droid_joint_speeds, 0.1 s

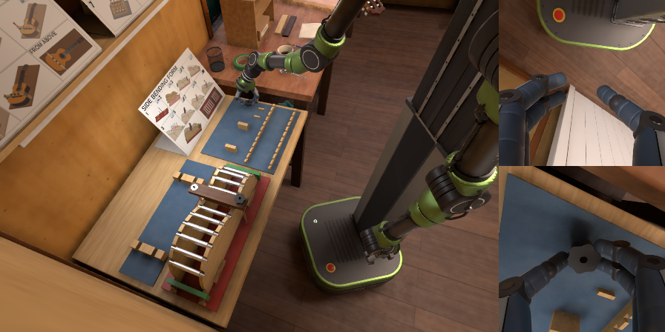R joints 54 16 51 42 -48 105, 407 -584 841, 0 0 -100, -100 5 0, 27, tips 0 -22 144, 12 22 146, -12 22 146. L joints -4 -17 41 3 -64 4, 47 220 662, 1 2 -100, -100 -3 -1, 34, tips 0 26 146, 12 -25 147, -12 -25 147. Torso joints 841. Base. Camera 483 480 1846, -1 -56 -83, -98 17 -10

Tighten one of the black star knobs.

[-0.35, -0.27, 0.63, -0.10, -0.40, 0.07, 0.90, 0.000, 0.000, 0.000, 0.000, 0.000, 0.000, 0.000, 0.000, 0.000, -0.01, 0.17, 0.25, 0.18, -0.26, 0.65, 0.73, 0.000, 0.000, 0.000, 0.000, 0.000, 0.000, 0.000, 0.000, 0.000, 0.000, 0.000, 0.000, 0.00]
